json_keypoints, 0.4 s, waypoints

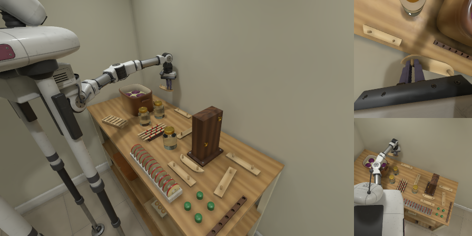R 916 -133 980, 0 -1 -100, -18 98 -1, 9. Base. Camera -151 -748 1456, 75 40 -53, 44 -90 -4
{"arm": {"points": [915.8, -132.0, 1100.4, 918.9, -147.2, 980.5, 913.9, -118.8, 980.2]}, "base": [0.0, 0.0, 0.000]}

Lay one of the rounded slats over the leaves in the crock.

{"arm": {"points": [899.5, -77.7, 1164.2, 907.2, -85.7, 1044.2, 893.0, -71.2, 1044.1]}, "base": [-0.4, -0.3, 0.000]}
